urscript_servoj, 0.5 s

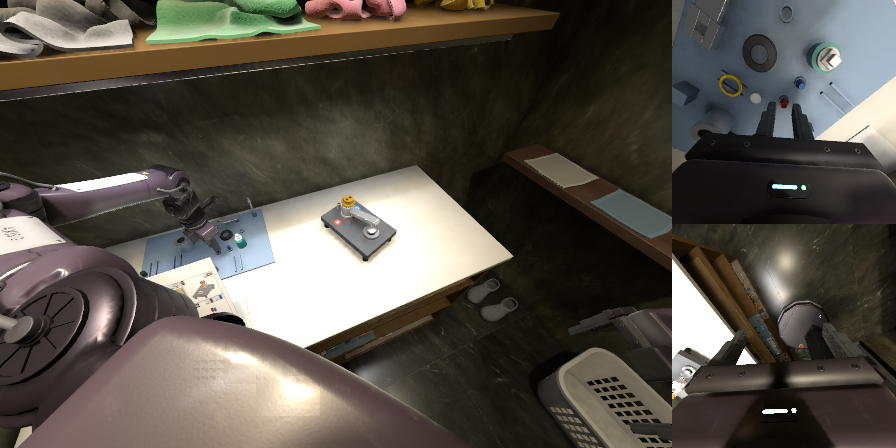R joints 156 67 -144 131 -82 22 -156, 356 -300 294, 0 0 -100, -87 -50 0, 110. L joints 100 94 -129 79 -61 5 -108, 306 619 54, 0 0 -100, -9 -100 0, 23. Torso joints 828. Base. Camera 122 38 695, 56 31 -77, 48 -88 0
servoj([2.7195, 1.1607, -2.5196, 2.2882, -1.4365, 0.3817, -2.7153]) # right
rq_move(0) # right
servoj([1.7370, 1.6334, -2.2494, 1.3797, -1.0622, 0.0840, -1.8884]) # left
rq_move(203) # left
set_torso([0.828])
set_base([0.000, 0.000, 0.0000])

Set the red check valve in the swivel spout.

servoj([2.7320, 1.1585, -2.5082, 2.2848, -1.4519, 0.4008, -2.7192]) # right
servoj([1.7292, 1.6097, -2.2974, 1.3647, -1.0090, 0.1053, -1.8725]) # left
set_torso([0.821])
set_base([0.000, 0.000, 0.0002])
